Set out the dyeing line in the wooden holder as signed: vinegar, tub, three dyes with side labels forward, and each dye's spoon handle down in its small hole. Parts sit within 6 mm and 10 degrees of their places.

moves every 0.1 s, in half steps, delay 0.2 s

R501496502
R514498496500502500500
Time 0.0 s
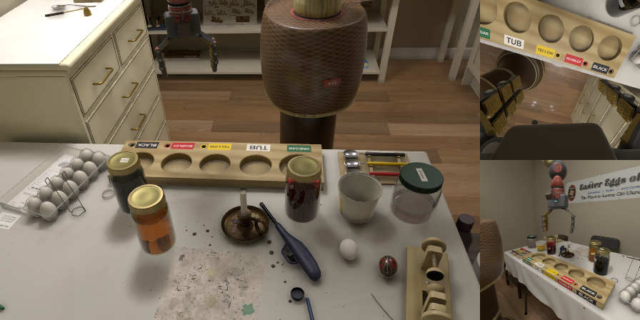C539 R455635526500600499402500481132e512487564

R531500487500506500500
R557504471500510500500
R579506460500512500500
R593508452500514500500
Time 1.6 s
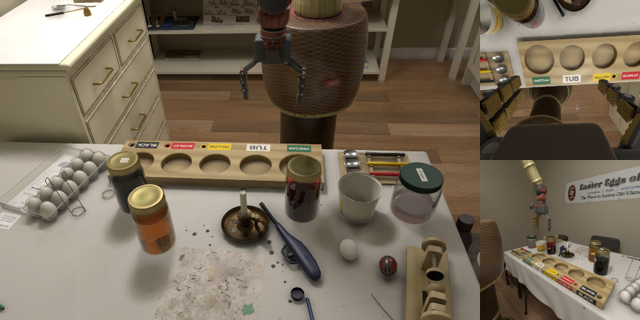C539 R518643490499600501402499517132e541487544

R601510446499516498500
R600508444499516498500
R600510444499516498500
R600510444497516499500
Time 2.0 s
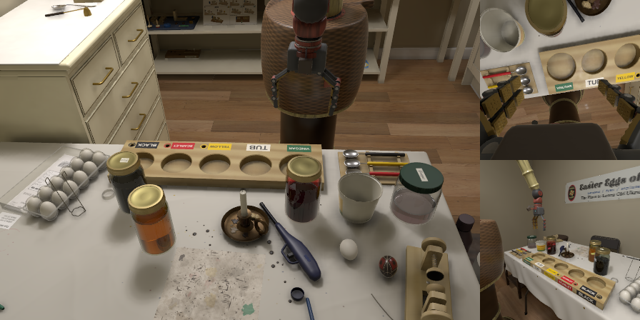C539 R538645479499600501404498529132e550490537

R599510447498516496500
R599510447498518496500
R598510445499518498500
R600510444497516499500
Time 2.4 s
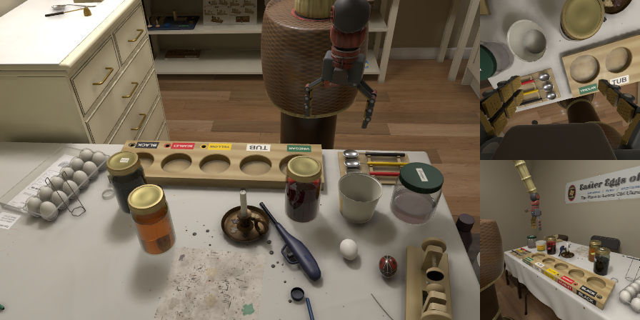C539 R558648468499600501408499540132e560495529

R599510443497516499500
R598510445499516498500
R598510445499516498500
R597514446497516497500
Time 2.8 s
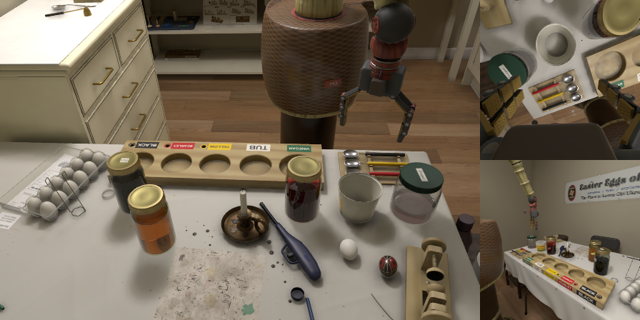C539 R578651457499600501414498550132e571501522

R595522447497516497500
R581536455499514498500
R563552465499510498500
R539560479499506498500
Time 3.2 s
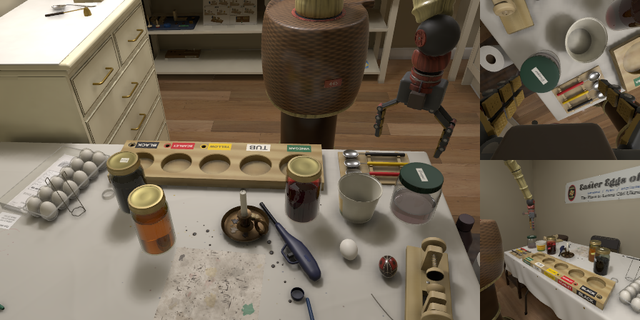C539 R597655446499600501420499559132e581509515

R518550490
R501530497
hold
hold
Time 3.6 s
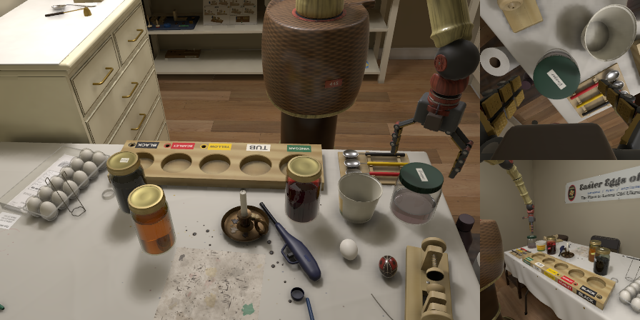C539 R603666443499600501421499562132e585518510

hold
hold
hold
hold
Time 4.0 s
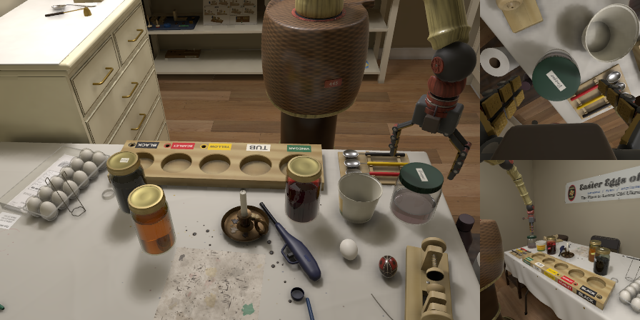C539 R603666443500600500421500561132e585518510

hold
R495494504
hold
hold
hold
